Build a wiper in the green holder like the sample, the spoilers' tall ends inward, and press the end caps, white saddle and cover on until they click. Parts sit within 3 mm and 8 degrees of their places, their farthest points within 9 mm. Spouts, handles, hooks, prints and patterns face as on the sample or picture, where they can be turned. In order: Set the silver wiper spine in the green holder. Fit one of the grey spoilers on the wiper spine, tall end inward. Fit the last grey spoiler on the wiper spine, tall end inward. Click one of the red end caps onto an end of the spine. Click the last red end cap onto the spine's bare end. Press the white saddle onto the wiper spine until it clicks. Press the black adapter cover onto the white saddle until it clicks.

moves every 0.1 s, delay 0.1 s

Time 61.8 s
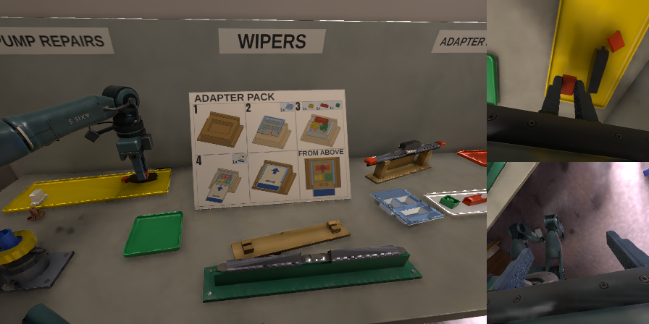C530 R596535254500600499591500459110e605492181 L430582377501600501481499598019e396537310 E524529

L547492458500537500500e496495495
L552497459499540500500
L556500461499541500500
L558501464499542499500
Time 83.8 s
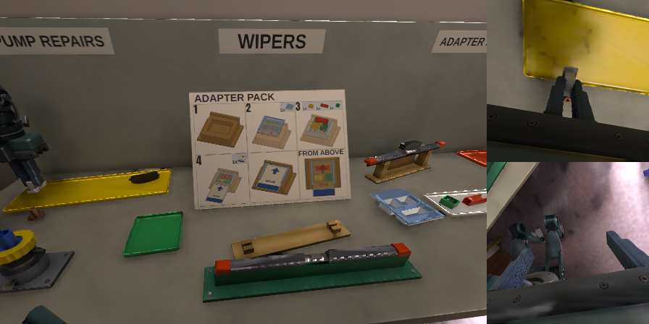C530 R596535254500600499591500459110e605492181 L367578363500600501599500513012e382543291 E524529

L559490483499517500500
L563496482499518499500
L565500482499518499500
L565501482499519499500
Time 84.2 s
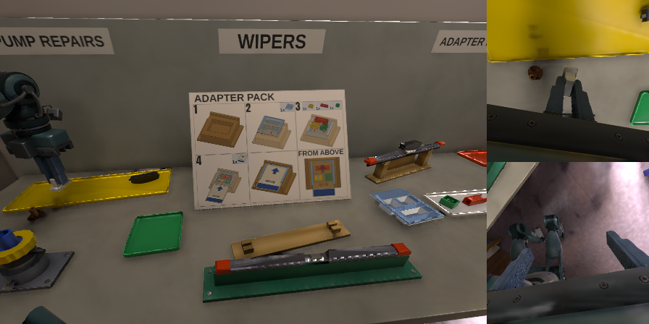C530 R596535254500600499591500459110e605492181 L391574356499600501599501489012e379544286 E524529

L565502482499519499500
L565502482499519499500
L566501482500518499500
L566501482500518499500
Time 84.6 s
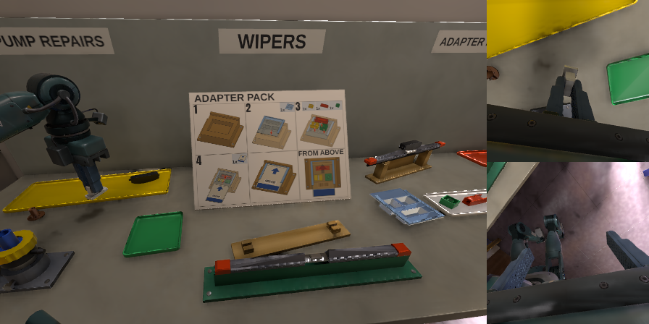C530 R596535254500600499591500459110e605492181 L418574348499600500593501463012e380544287 E524529

Re500500501 L566501482499519499500e514491524
L566501482499519500500
L566500483500519500500
L566501482499519500500
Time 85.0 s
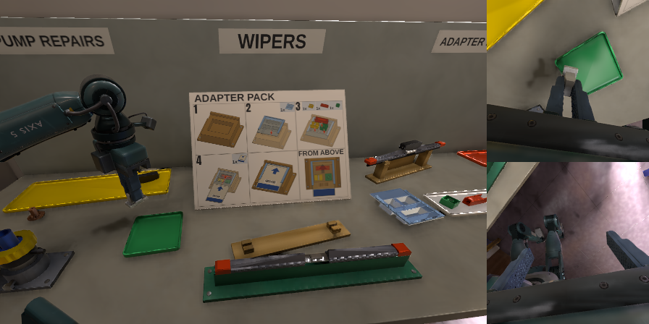C530 R596535254500600499591500459110e605492181 L444574341499600501580502440012e385541296 E524529

L565501482499519499500e532483535
L565501482499518499500e537482535
L565501482500518499500e544483535
L565501482500518500500e549485534
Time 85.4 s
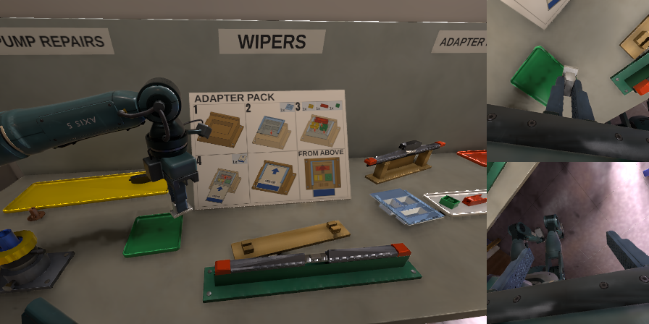C530 R596535254500600499591500459110e605492181 L471574334499600501562501421012e398534311 E524529

L565500482500519500500e553486531
L565500483499519499500e557487527
L564500483499518499500e560489522
L563501483500518499500e562491517
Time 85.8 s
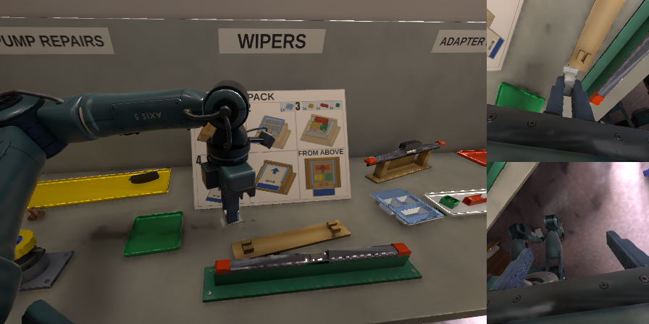C530 R596535254500600499591500459110e605492181 L498575326499600501539501408012e420528324 E524529

L560501484500517500500
L555500486500516499500
L541500489500512499500
L527500493500508499500
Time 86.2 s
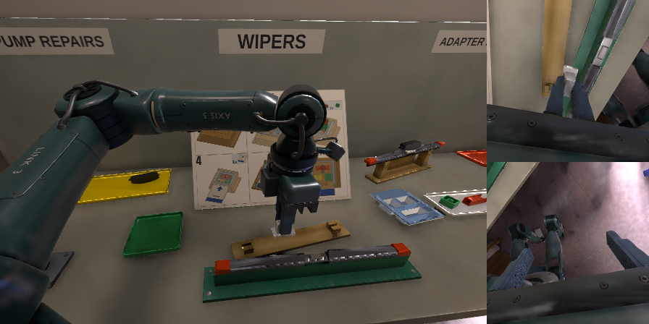C530 R596535254500600499591500459110e605492181 L521575320499600501516501401012e445525329 E524529

L513500497
hold
hold
hold
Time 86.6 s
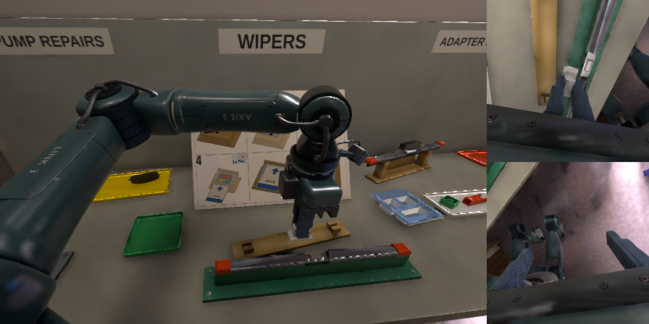C530 R596535254500600499591500459110e605492181 L526575318499600501511501401012e452525329 E524529

hold
L504500496500500503500
L508500491499500507500
L513501486499500510500
L514502484498499511500
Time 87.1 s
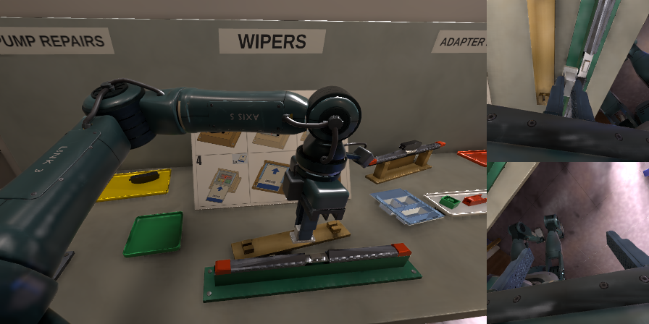C530 R596535254500600499591500459110e605492181 L528575317495600500511501401012e456524329 E524529

L511504488499499508500
L506506493499500505500
L504505498
L505502500500500499500
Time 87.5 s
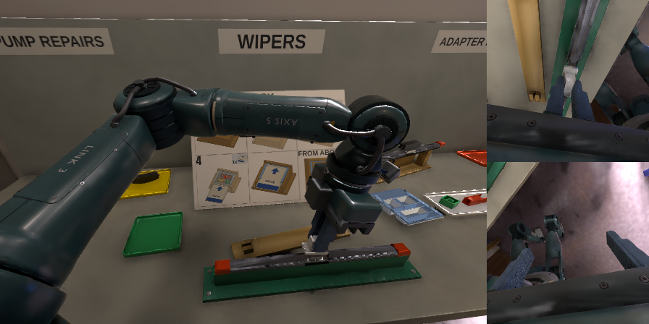C530 R596535254500600499591500459110e605492181 L532576312483599498512500401012e467524327 E524529

L503502501501500492500
L500503500501500486500
L498505500501500487500
L497507499501500492500
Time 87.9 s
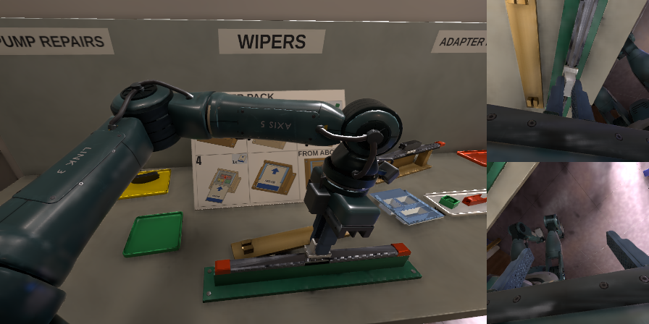C530 R596535254500600499591500459110e605492181 L533578312493600499511500401012e463525328 E524529

L498508499
L499509500
L500509500
L500512500
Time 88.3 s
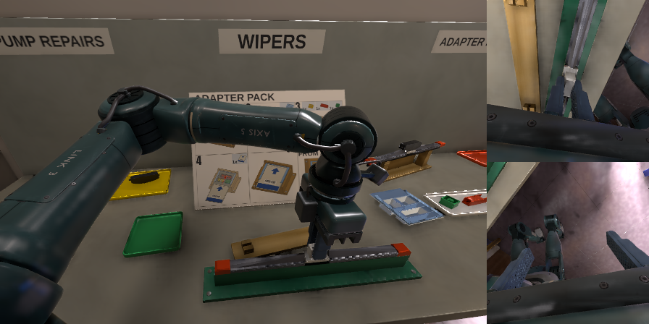C530 R596535254500600499591500459110e605492181 L533580311500600500511500401012e459527330 E524529

L500512500
L500512501499500500500
hold
hold
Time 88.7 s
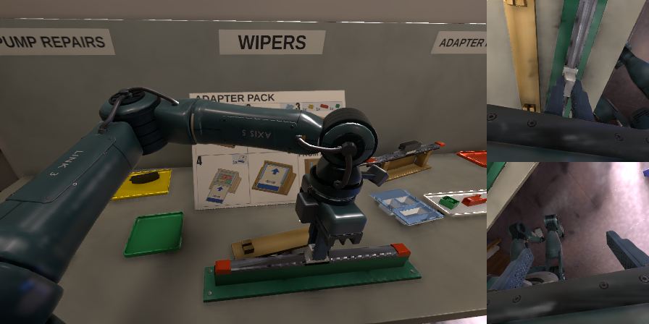C530 R596535254500600499591500459110e605492181 L533580312500600500512501401012e460527330 E524529

L500506500500500500500
L500502500500500500518
L500500500
hold
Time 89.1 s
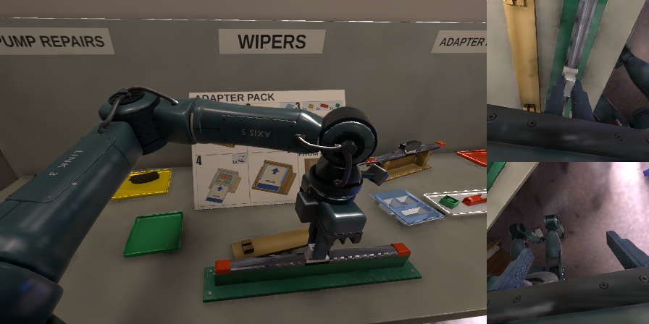C530 R596535254500600499591500459110e605492181 L533580311500600500512500401014e459527329 E524529

hold
hold
L500500501
hold
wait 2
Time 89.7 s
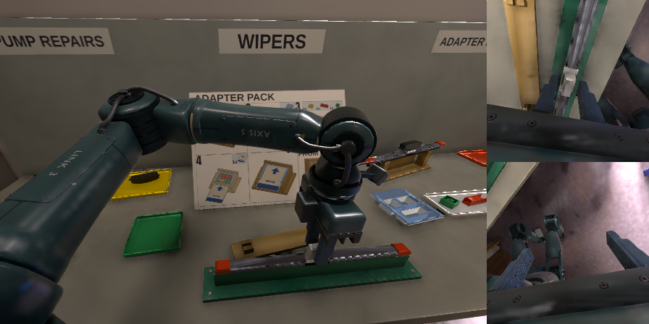C530 R596535254500600499591500459110e605492181 L533580312500600500511500401030e459527329 E524529

L500493500
L498485501501498500503e498488497
L490483504501491500500
L480486509500483500500
L468491515500473499500
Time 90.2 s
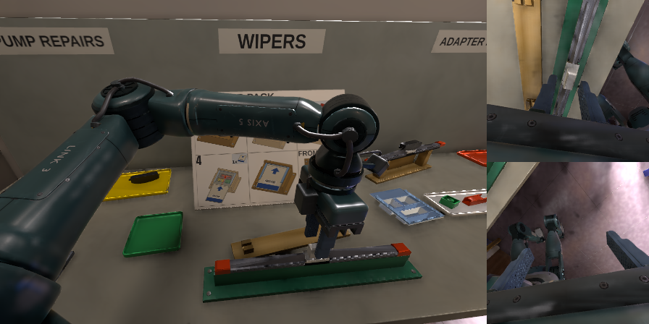C530 R596535254500600499591500459110e605492181 L531576312500600501516501401033e457524329 E524529

L460495519500466499500
L455498521500462499500
L454499521500460499500
L454500522501460499500
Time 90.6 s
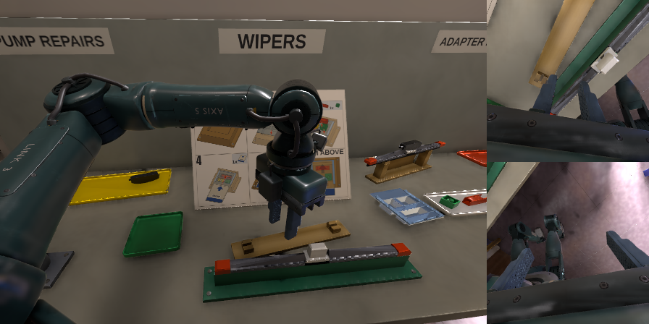C530 R596535254500600499591500459110e605492181 L516573320501600501558500419033e440523328 E524529

L454500522501460499500
L453500522501459500500e454502484
L453500522500459500500
L454500522500460500500
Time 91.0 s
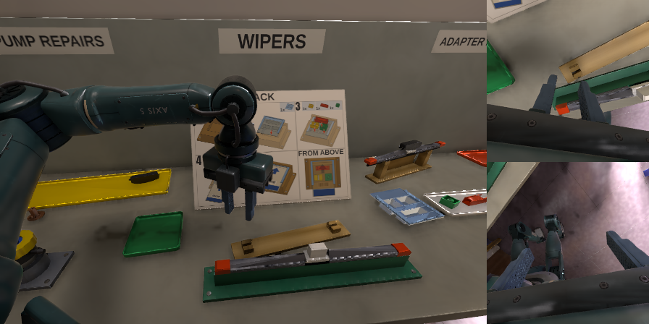C530 R596535254500600499591500459110e605492181 L496573329502600503593500464033e420524323 E524529

L454500524501460500500
L454500525501460500500
L454500526501459500500
L455500527501460501500
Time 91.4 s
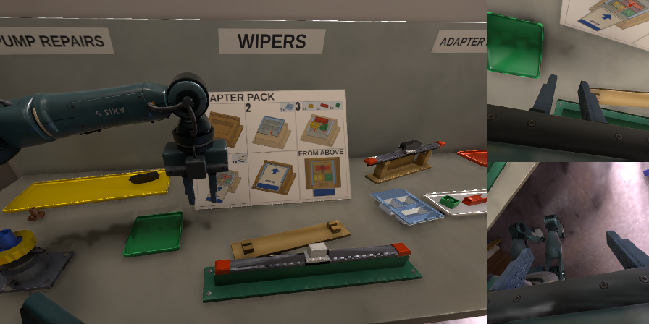C530 R596535254500600499591500459110e605492181 L477573339500600504598499521033e405528315 E524529

L456500528501460501500
L457500530501460501500
L457500532501459501500e490503491
L458500534500460501500e495500495
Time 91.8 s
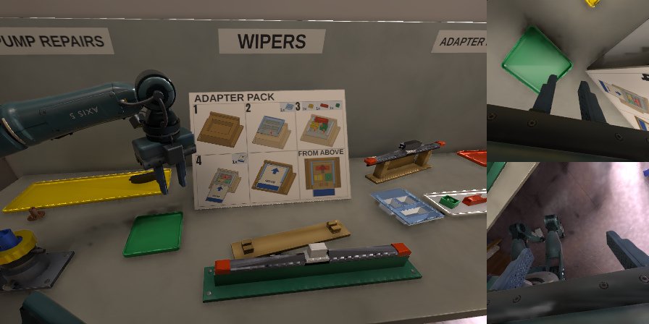C530 R596535254500600499591500459110e605492181 L459573350497600505570499572033e397532309 E524529

L459500536500460501500e499500499
L461500539500460501500e504500504
L462500542501460502500e509496508
L464501545500460502500
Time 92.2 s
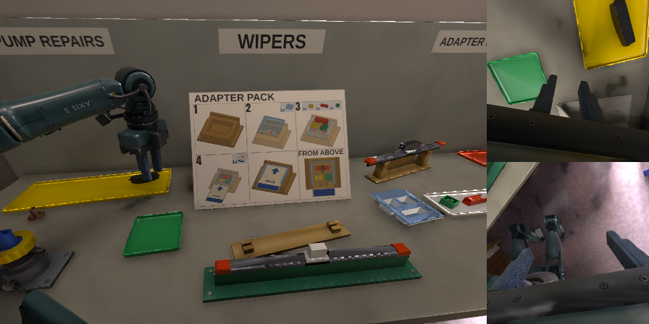C530 R596535254500600499591500459110e605492181 L441573365494600502518499598033e396533308 E524529

L467502547500461501500
L472509543500466501500
L477516535501473501500
L486520523501483501500
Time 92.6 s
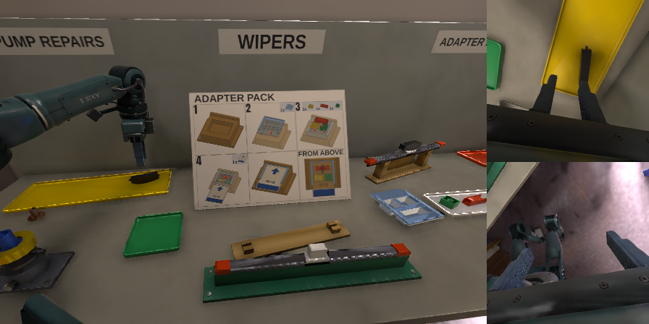C530 R596535254500600499591500459110e605492181 L427574383493600497464500593033e404531315 E524529

L494520512501492501500
L500513504
L501505501
L501500500500500500500
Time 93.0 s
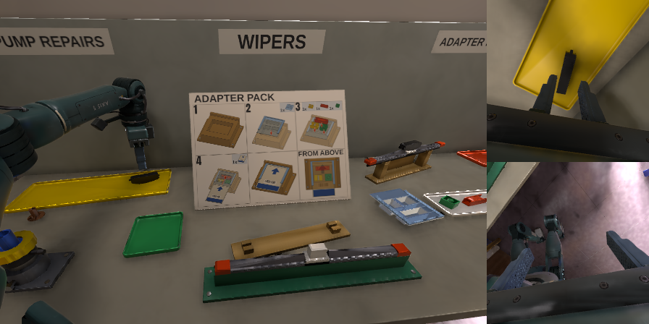C530 R596535254500600499591500459110e605492181 L423582389493600496449499586033e408533319 E524529

hold
hold
L501506500
L501512499500501500500
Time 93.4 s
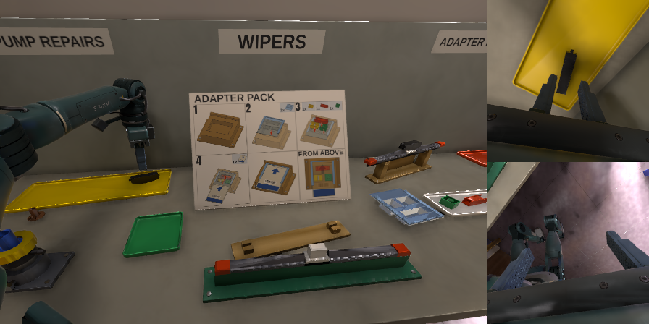C530 R596535254500600499591500459110e605492181 L424582389493600496449499586033e408533319 E524529

L500519498
L500522498500501500500
L500520498
L500515499
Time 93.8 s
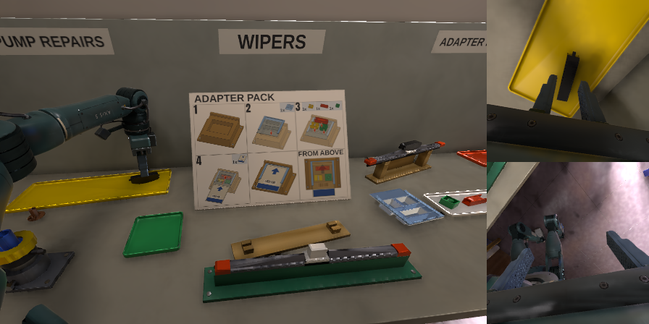C530 R596535254500600499591500459110e605492181 L424588389493600496450500587033e407536318 E524529

L500508500
hold
hold
L500500500500500500475
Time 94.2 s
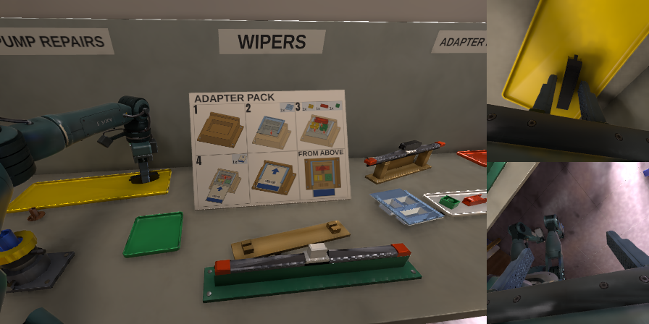C530 R596535254500600499591500459110e605492181 L424593389493600496450500587033e407537318 E524529

hold
hold
hold
hold
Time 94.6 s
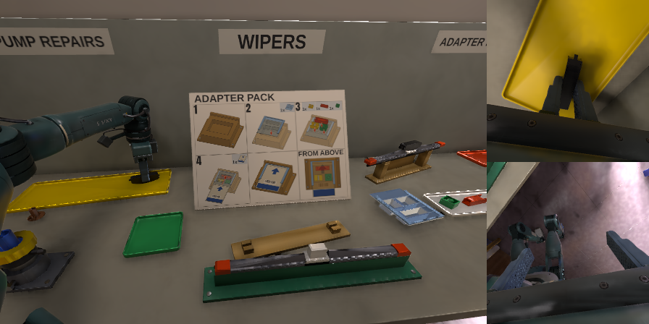C530 R596535254500600499591500459110e605492181 L424593389493600496450499587018e407537318 E524529

hold
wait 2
L501490500
L502480499
L506467492501501500500
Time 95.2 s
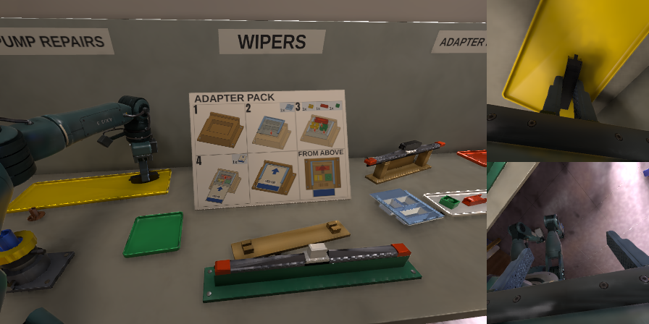C530 R596535254500600499591500459110e605492181 L424591389493600496450500587017e407537318 E524529

L511460483500502500500
L520464469500503499500
L529476458500504499500e479493481
L534488450500505499500
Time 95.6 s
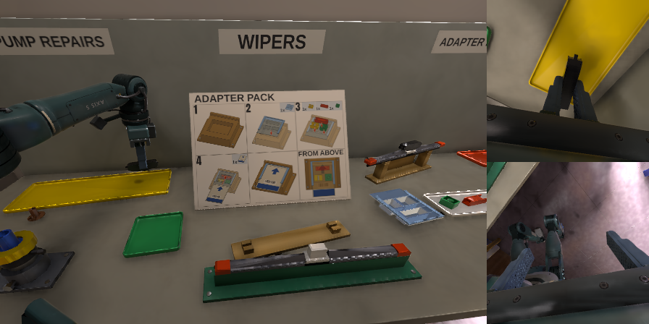C530 R596535254500600499591500459110e605492181 L429577382493600497452499588017e403533315 E524529

L538495447499505499500
L542498448499505498500
L542499452499506498500
L533500465
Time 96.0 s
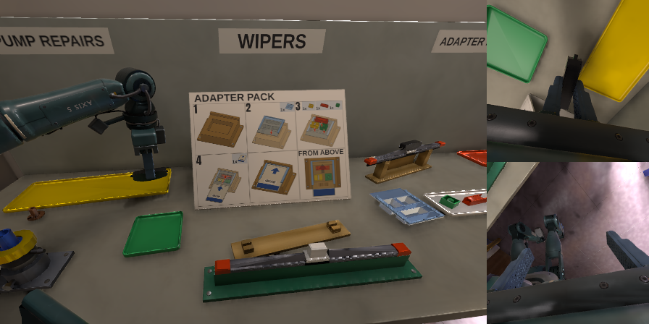C530 R596534254500600499591500459110e605492181 L444573361493600499459498591017e396532308 E524529

L522501479499503499500
L516501487
L515500489500502499500
L517499488500502499500e505483500
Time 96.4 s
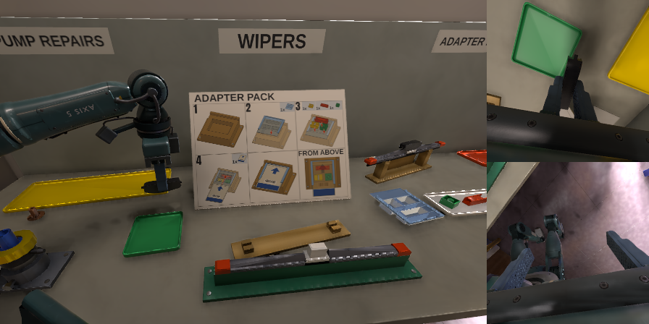C530 R596534254500600499591500459110e605492181 L454573350495600499463499593017e396532309 E524529

L517500488500502499500e506466495
L517499488500502499500e508456491
L524499484500503499500e518446490
L532499479500504499500e529438489
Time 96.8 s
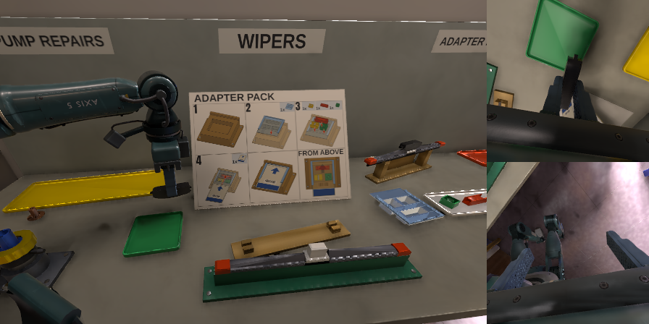C530 R596534254500600499591500459110e605492181 L461573345496600499466499594017e399521307 E524529

L539498476500504499500e538441490
L547497475500506499500e546451495
L555497475499507499500e555457497
L561498475500506498500e563460494
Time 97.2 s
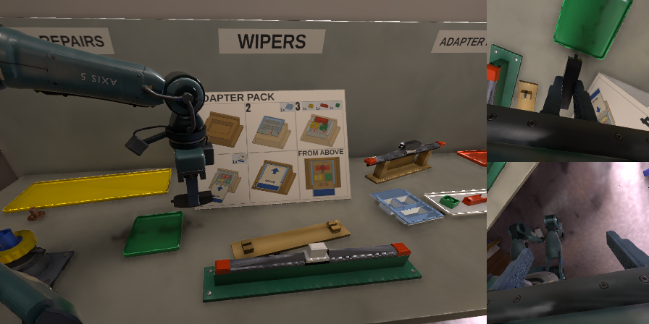C530 R596535254500600499591500459110e605492181 L477572336496600500472499596017e414497304 E524529

L563499477501505498500e564469493
L564499480501506498500e562481496
L564499484500507498500e558491500
L563498488499506498500e553499503
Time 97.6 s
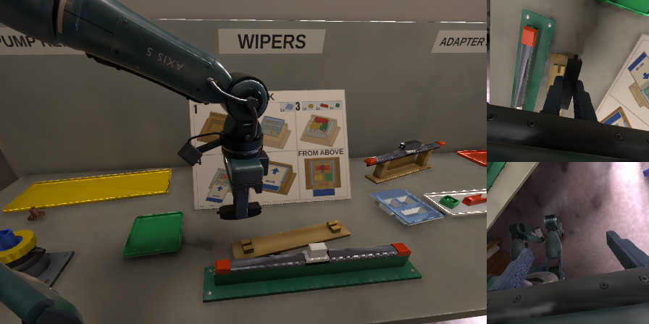C530 R596535254500600499591500459110e605492181 L502572327498600501480498598017e440484301 E524529

L558498490499505498500
L544499493500504498500
L529499496500503498500
L514499498500502499500
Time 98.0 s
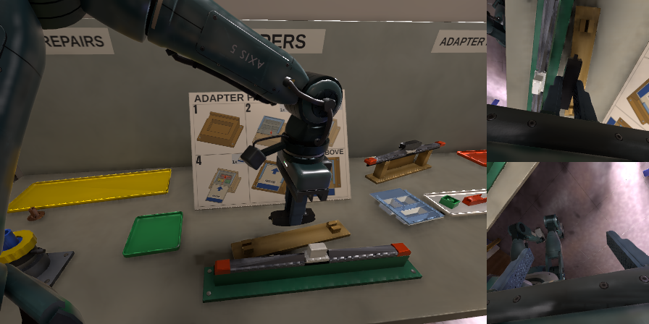C530 R596535254500600499591500459110e605492181 L525571323499600501487499599017e460484302 E524529

hold
hold
L500500499
L503501493e505497494
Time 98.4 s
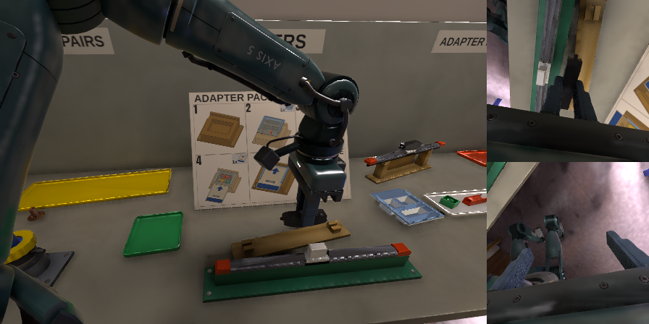C530 R596535254500600499591500459110e605492181 L529571322500600501489499599017e462485303 E524529

L507502485e511493487
L509503478e515490482
L509505477e515490481
L507507483e513494486
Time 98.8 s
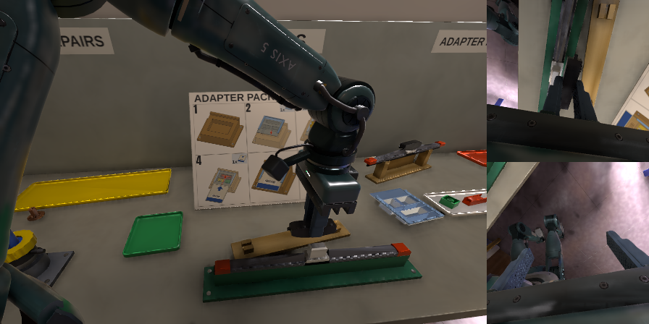C530 R596535254500600499591500459110e605492181 L531572315500600501489499599017e466483298 E524529

L504510491499500500500e509499494
L501512497e506502499
L500516499e507503502
L500520501e508504503
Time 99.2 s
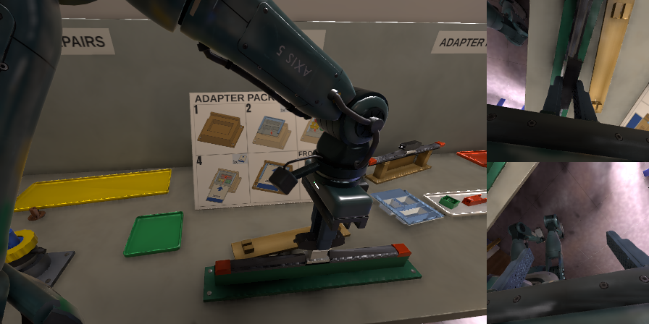C530 R596534254500600499591500459110e605492181 L533574312500600500489500599017e470481295 E524529

L500524502500500500500e509506503
L499527502
L498529502
L500512501
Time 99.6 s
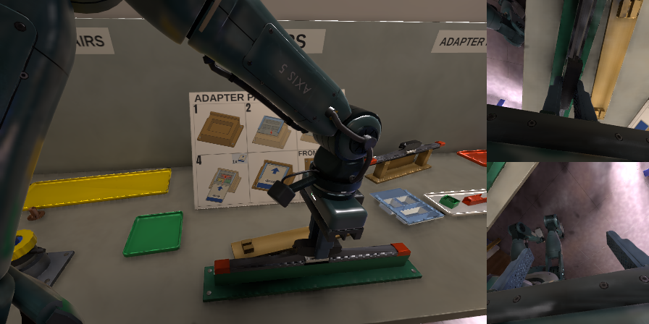C530 R596535254500600499591500459110e605492181 L533580312501600500489500599017e472482295 E524529

hold
hold
L499504500500500501500
L500501500500500500510
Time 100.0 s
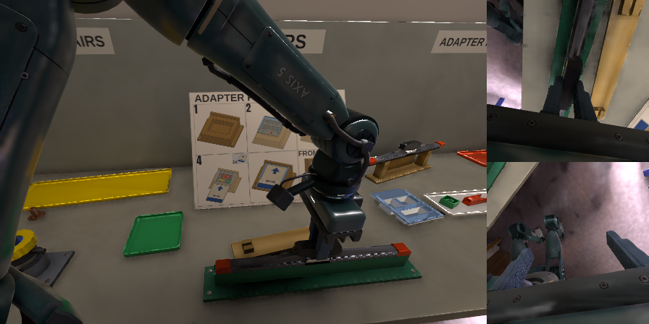C530 R596534254500600499591500459110e605492181 L533580312502600501489500599017e472482295 E524529

L500500501500500500508
hold
hold
L500497500
